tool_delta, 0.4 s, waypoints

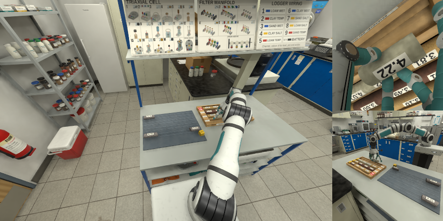R 509 714 715, -1 100 5, -16 -5 99, 31, tips 0 -28 146, 89 -29 145, 13 18 146, -13 18 145, -95 -31 143. Base. Camera 1664, 0 68 73, 100 0 0

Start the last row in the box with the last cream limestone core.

R501501509502500500485t500525487i500500500m500481491r500481492l495498496 B500500500
